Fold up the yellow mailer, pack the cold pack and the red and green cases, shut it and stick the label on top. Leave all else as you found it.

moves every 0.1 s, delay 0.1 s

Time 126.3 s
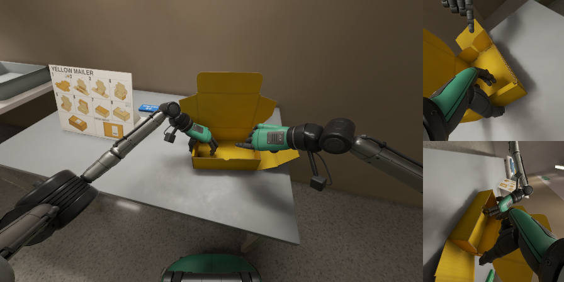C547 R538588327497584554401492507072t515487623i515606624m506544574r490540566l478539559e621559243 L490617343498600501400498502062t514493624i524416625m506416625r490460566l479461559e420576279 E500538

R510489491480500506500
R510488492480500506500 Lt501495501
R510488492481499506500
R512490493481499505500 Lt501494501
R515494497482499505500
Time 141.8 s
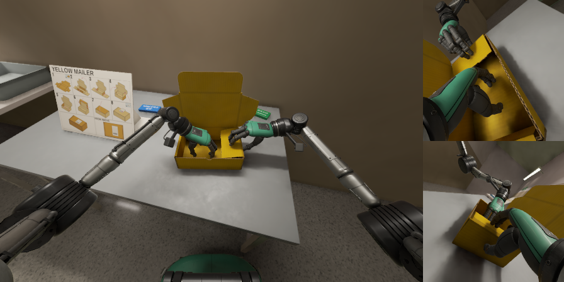C547 R527606343445584502417445503050t516516624i524580626m506581625r490540566l478539560e593581265 L490619341499600501400499499053t515485624i524414625m506420625r490460561l479460555e418578277 E500538

R493503502t499504500 Lt500503500i500502500r500499501l500500501
R491501502500500498500t499499500 Lr500500502l500501502
R493503502500500497500t500507499i500497500m500496499r500500499l501500499 Lm500498501l501501503
R498508501500500496500t500509499m500496500r500500498l501501498 Lt500502501r500500502
R503513501499500494500i500499501 Lt500503501m500498501
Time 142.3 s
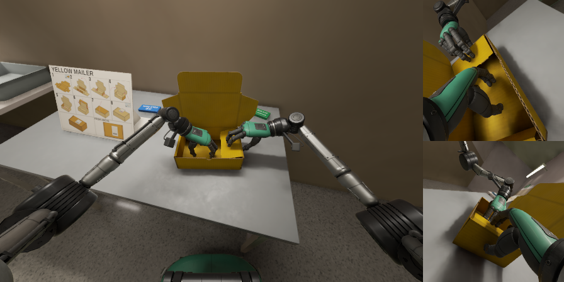C547 R525606343448586502414448503049t515515624i524578625m506581625r490540566l479539559e593581266 L490619341499600501400499499055t515487624i523415625m506418625r490459562l479460556e418578277 E500538

R505515501499500493500i500499500r500501498 Lr500500502l500500501
R503513501499500490500t500502500i500497500l500500499 Ll500500501
R499510501499500485500m500498499 L497511500499500501500
R497508501499500482500t500500501i500494500m500495499
R496507501499500482500t500503500i500496500m500497500
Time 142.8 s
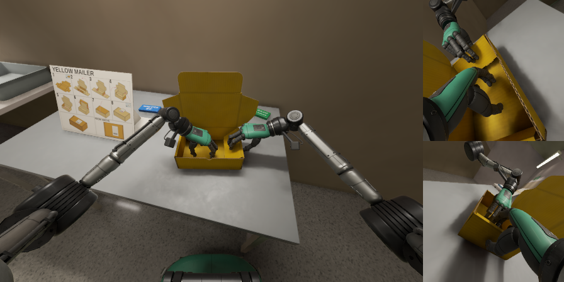C547 R527610343465594502406465503040t515523623i524577625m506579625r490541561l479540557e595578268 L490619341499600501400499499055t515486624i523415625m506418625r490459564l479460558e418578277 E500538

R496507501498499484500t500504500i500496500m500497500
R497507501498499489500t500504499i500497500m500498500 Ll500500501
R498506501498500494500t500503500i500497500m500497500
Rt500503500
Rt500504500i500498500m500498500
